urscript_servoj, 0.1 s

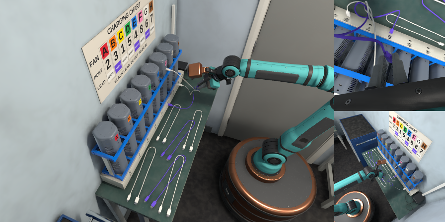R joints -12 -19 114 -7 48 -26, 589 94 1040, 61 4 -79, -54 75 -38, 13. Camera 308 947 1833, 33 -57 -75, -87 -50 0
servoj([-0.2156, -0.3304, 1.9832, -0.1271, 0.8368, -0.4589])
rq_move(226)

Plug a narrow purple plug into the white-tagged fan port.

servoj([-0.2005, -0.2920, 1.8916, -0.4087, 0.8894, -0.2251])
rq_move(255)
